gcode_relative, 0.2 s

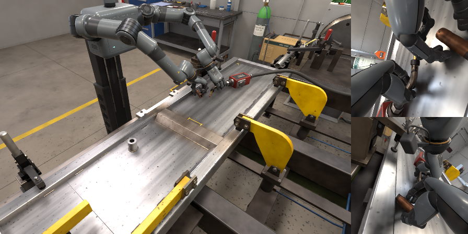R 541 204 112, 2 3 -100, 46 89 3, 34, tips 17 22 123, 26 72 125, 6 72 125, -13 40 67. L 605 332 118, 13 45 -88, -92 40 7, 3, tips 17 -36 123, 24 -53 124, 6 -57 125, -14 -59 121. Camera 1117 -732 787, -49 60 -63, 77 64 1

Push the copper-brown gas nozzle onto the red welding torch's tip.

T1 G91 G1 X-0.1 Y0.0 Z-1.7
T2 G91 G1 X0.0 Y0.0 Z0.0 A0.0 B0.0 C0.0 S0.0
T2 M100 (thumb) -1.4 0.4 0.1
T2 M100 (middle) 0.0 0.9 -1.0
